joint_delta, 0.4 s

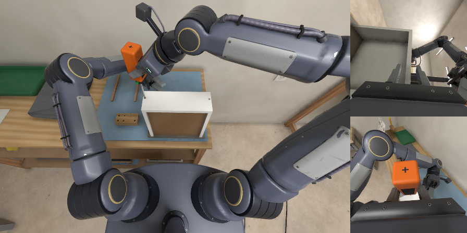R joints 5 21 62 100 -25 40 -7, 386 112 431, 28 68 -67, 93 -37 1, 42. L joints 9 61 13 67 39 111 -35, 447 53 274, -70 -71 0, 0 0 100, 40. Torso joints 569. Base. Head 0 60. Camera 39 0 746, 50 0 -87, 0 -100 0

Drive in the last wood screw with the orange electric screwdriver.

R490505485508490499514490 L500500500499501501501500 B500500500
